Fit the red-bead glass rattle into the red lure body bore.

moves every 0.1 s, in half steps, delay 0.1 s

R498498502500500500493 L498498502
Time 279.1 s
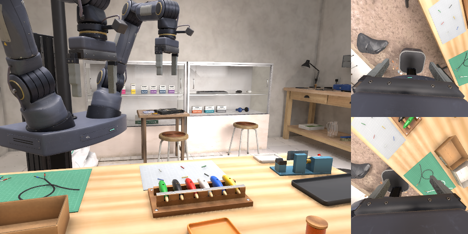C511 R451514397500600500458500409110e380433421 L492502479500600500457500410110e449431544

R502502504500496500500
R510508506500488500485
R518514510500480500500
R524518515500472502478
R532526519500462502500
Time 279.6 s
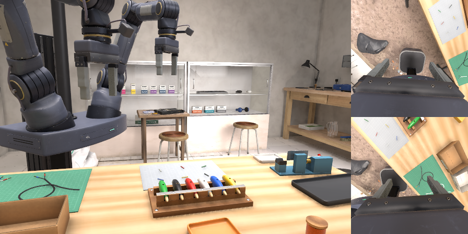C511 R454517399499600500470500405088e383433419 L492502479500600500457500410110e449431544

R539532521500454502492
R545536521500450504500
R551542523500444504493
R555544527500438506500
R551542525498440506493
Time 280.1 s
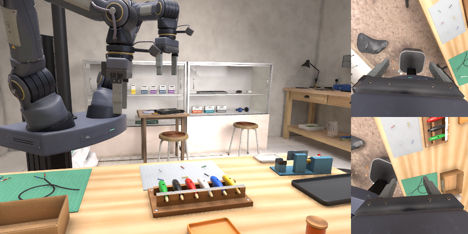C511 R467527404495600499518500402073e398439415 L492502479500600500457500410110e449431544

R551542525498440506500
R553544525496438508492
R551542525494440508500
R551544525492440508493
R549542523492440508500
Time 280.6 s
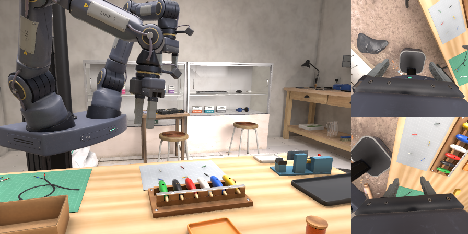C511 R481539410490599491567500426051e416448414 L492502479500600500457500410110e449431544

R547540521490440508493
R547542523486440508500
R545540523484442508492
R541538521482444506500
R540538519478444503493
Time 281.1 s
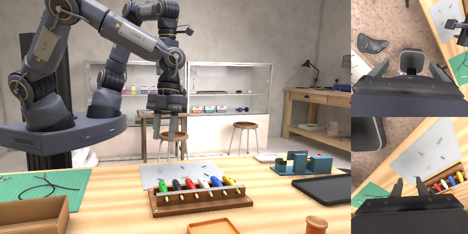C511 R495551416493596471597500476030e431456419 L492502479500600500457500410110e449431544

R536538519476444503500
R536538519474444501492
R530534517472448497500
R524530515470452495493
R518526512472456493500e519508532
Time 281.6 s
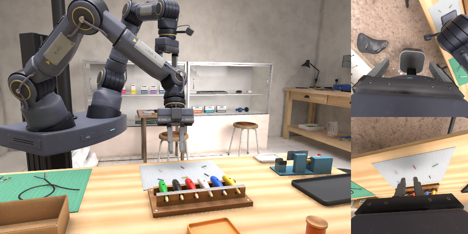C511 R503561420512585449597500523014e439460429 L492502479500600500457500410110e449431544

R514522510474464491500e515506528
R508518506478470491500
R504514506482476492500
R502508502484482492500
R500506502488488494500
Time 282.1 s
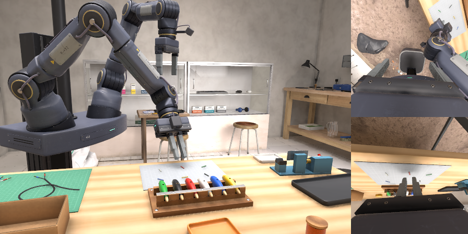C511 R505565422530574440589500545014e442461435 L492502479500600500457500410110e449431544

R500504502492492496500
R498502500494494496500
R498500500496496498500
hold
hold
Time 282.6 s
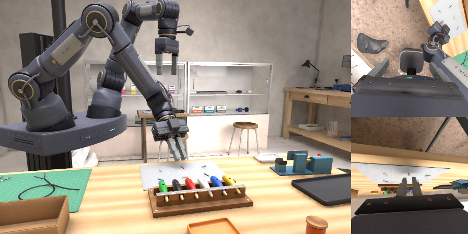C511 R505566422534571438588500548014e443461438 L492502479500600500457500410110e449431544

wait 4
R496496500
hold
R498498502
hold
hold
hold
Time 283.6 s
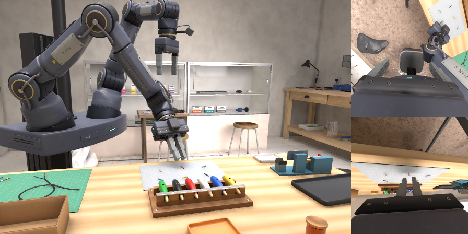C511 R505566422534571438588500548014e443461438 L492502479500600500457500410110e449431544

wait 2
R498500498
R500502496
R500506494
R500506492
R500506492
R502506494
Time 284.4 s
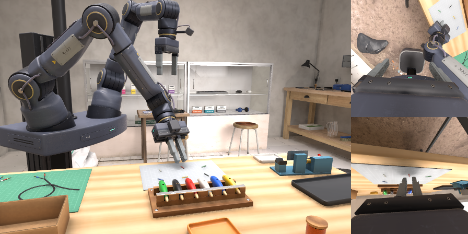C511 R505567421534571438588500548014e443462437 L492502479500600500457500410110e449431544

R500506494
R500506496
R498506498
R500506498
R498506498
